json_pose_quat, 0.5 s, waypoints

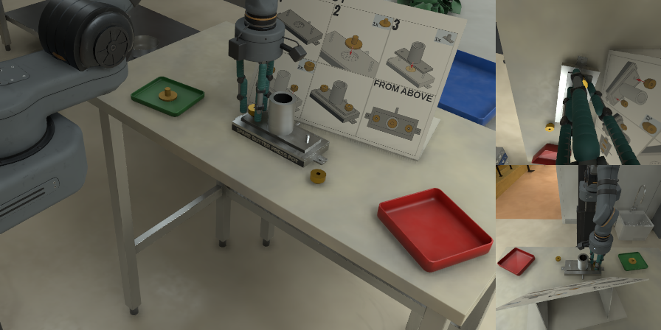R 618 -10 48, 0 0 -100, 58 81 0, 37. Base. Camera -226 -688 722, 61 50 -61, 66 -75 4
{"arm": {"position": [0.618, -0.010, 0.048], "rotation": [0.001, -0.304, -0.953, -0.001], "gripper": 0.037}, "base": [0.000, 0.000, 0.000]}

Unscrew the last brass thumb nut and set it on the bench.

{"arm": {"position": [0.619, -0.010, 0.048], "rotation": [0.001, -0.547, -0.837, -0.001]}}
